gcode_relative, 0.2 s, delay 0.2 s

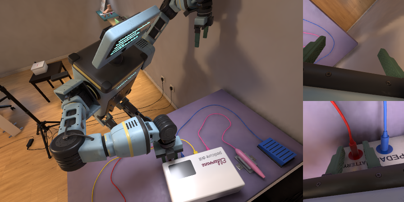R 574 -224 44, 13 -12 -98, 69 72 0, 38. L 477 328 338, 0 0 -100, 0 100 0, 110. Base. Camera 728 -449 681, -47 54 -69, 82 55 -13

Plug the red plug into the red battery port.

T1 G91 G1 X-9.4 Y9.9 Z26.4
